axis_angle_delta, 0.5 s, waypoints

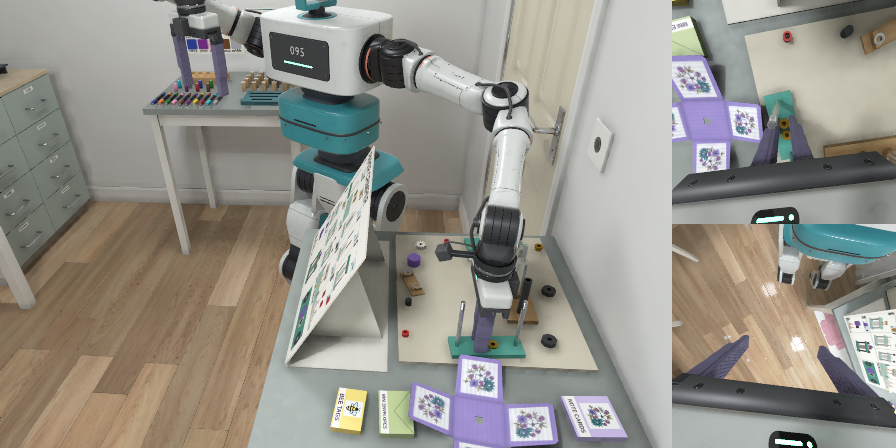R 355 -117 1167, 0 0 -100, 0 100 0, 128. L 381 667 831, 0 0 -100, -82 -57 0, 19. Base. Camera 1054 912 1539, -63 -56 -55, -65 76 -3

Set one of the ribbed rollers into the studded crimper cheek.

left position: 0.0 0.0 0.6; rotation: -0.66 -0.45 0.60 0.4; gripper: 2.9
base: 0.0 0.0 0.0
